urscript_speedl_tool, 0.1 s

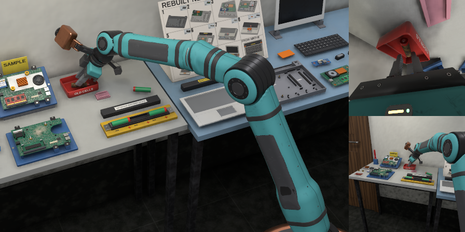R -297 1311 1667, -57 82 12, 9 20 -98, 24. Camera 1351, 2 66 75, 100 -4 0

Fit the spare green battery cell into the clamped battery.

speedl(in_tool([0.011, 0.002, -0.060, -0.07, 0.02, 0.06]), a=5)
rq_move(200)
